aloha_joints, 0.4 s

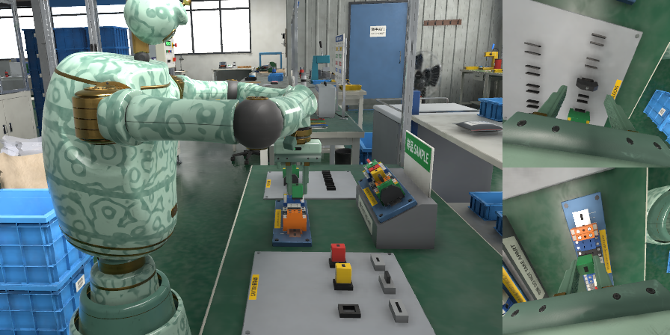R joints 100 18 -90 97 -127 110 135, 480 -33 96, -1 -1 -100, -100 1 1, 26. L joints 92 62 -85 112 118 -107 -7, 473 305 69, 0 0 -100, -100 1 0, 70. Torso joints 244. Base. Camera 445 -1066 427, -7 96 -26, 100 7 -3
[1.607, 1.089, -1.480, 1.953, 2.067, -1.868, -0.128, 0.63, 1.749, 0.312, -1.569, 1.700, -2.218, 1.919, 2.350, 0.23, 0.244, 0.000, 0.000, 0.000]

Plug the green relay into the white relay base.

[1.564, 1.230, -1.436, 1.870, 2.063, -1.850, -0.359, 0.63, 1.711, 0.205, -1.575, 1.640, -2.247, 1.897, 2.407, 0.14, 0.244, 0.000, 0.000, 0.000]
